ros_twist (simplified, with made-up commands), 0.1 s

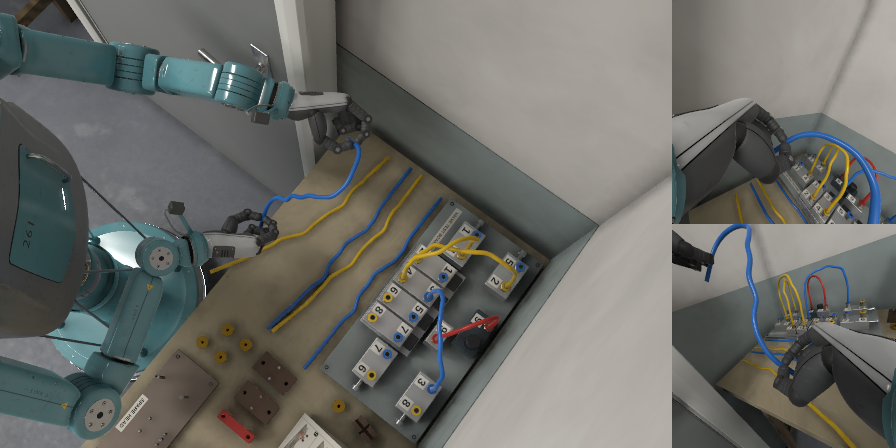R 489 33 129, 46 72 -51, 85 -53 3, 0, tips 18 42 105, 19 58 108, 6 45 63. L 669 94 308, 52 -70 -50, -84 -53 -13, 0, tips 17 -40 106, 19 -57 108, 7 -45 63. Base. Camera 630 -332 1406, 0 26 -97, 100 -4 -1

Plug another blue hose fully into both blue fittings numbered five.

right_twist: {linear: {x: 0.029, y: 0.064, z: 0.010}, angular: {x: 0.13, y: 0.00, z: -0.25}}
right_gripper: {position: 0.000}
right_thumb: {thumb_x: 0.000, thumb_y: 0.000, thumb_z: 0.000}
right_index: {index_x: 0.000, index_y: 0.000, index_z: 0.000}
right_middle: {middle_x: 0.000, middle_y: 0.000, middle_z: 0.000}
left_twist: {linear: {x: 0.017, y: 0.023, z: 0.057}, angular: {x: -0.17, y: -0.09, z: 0.16}}
left_gripper: {position: 0.000}
left_thumb: {thumb_x: 0.000, thumb_y: 0.000, thumb_z: 0.000}
left_index: {index_x: 0.000, index_y: 0.000, index_z: 0.000}
left_middle: {middle_x: 0.000, middle_y: 0.000, middle_z: 0.000}
cmd_vel: {linear: {x: 0.000, y: 0.000}, angular: {z: 0.00}}
